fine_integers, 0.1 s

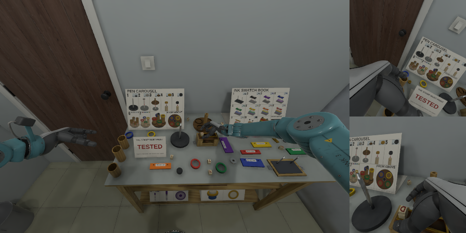R 610 -189 98, 1 69 -72, 100 -2 -1, 34, tips 15 13 125, 15 80 125, 6 44 74. L 415 304 304, 30 -79 -53, -78 -53 34, 72, tips 15 12 123, 16 -105 124, 6 -44 78. Base. Camera 122 -2 654, 76 -2 -65, -2 -100 0
61048,-18929,9827,-17980,-17540,-7108,3407,1536,1277,12457,1512,7992,12509,649,4375,7429,41534,30374,30416,20921,-8774,8596,7166,1513,1217,12303,1580,-10450,12419,592,-4448,7756,0,0,0

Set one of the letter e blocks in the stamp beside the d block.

61047,-18933,9824,-17980,-17540,-7108,3415,1547,1260,12457,1506,8037,12553,651,4369,7397,41536,30373,30413,20920,-8774,8596,7201,1513,1192,12311,1551,-10563,12397,591,-4369,7447,-11,-15,1
